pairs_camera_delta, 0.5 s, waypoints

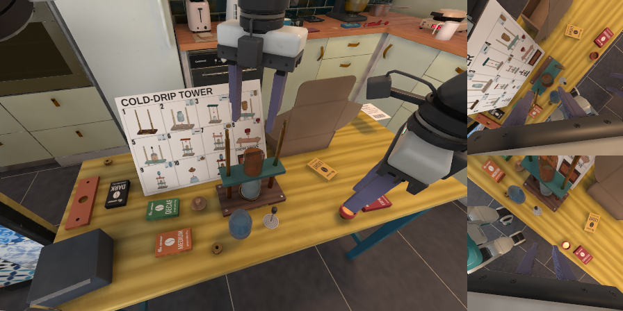R 236 78 359, -7 64 76, 69 -52 50, 38. L 40 -75 395, 0 69 72, 88 35 -33, 67. Base. Head 8 46. Camera 523, 0 -69 -72

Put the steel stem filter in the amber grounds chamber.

R: position x=-126 y=+19 z=+87 rotation rx=-3.4 ry=+3.2 rz=-2.2 | L: position x=-177 y=+26 z=-43 rotation rx=+5.2 ry=+2.2 rz=-2.0 | head pan=-0.1 tilt=+0.0
